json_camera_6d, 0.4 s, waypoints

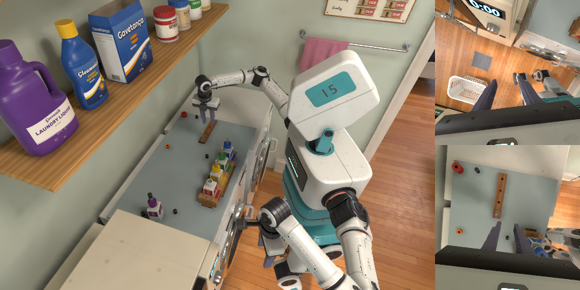R -47 -123 1441, 7 61 79, 94 21 -25, 36. L 154 355 889, 1 71 71, -14 -70 70, 60. Base. Camera 1121, -1 -71 -71
{"right": {"position": [-0.047, -0.123, 1.441], "rotation": [0.320, -0.764, 0.560, 0.945, 0.214, -0.248], "gripper": 0.036}, "left": {"position": [0.154, 0.355, 0.889], "rotation": [-0.990, 0.108, -0.090, -0.140, -0.701, 0.699], "gripper": 0.060}, "base": [0.000, 0.000, 0.000]}

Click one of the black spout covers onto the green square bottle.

{"right": {"position": [-0.092, -0.176, 1.567], "rotation": [-0.098, -0.847, 0.523, 0.995, -0.081, 0.056], "gripper": 0.036}, "left": {"position": [0.154, 0.355, 0.889], "rotation": [-0.990, 0.108, -0.090, -0.140, -0.701, 0.700], "gripper": 0.060}, "base": [0.000, 0.000, 0.000]}
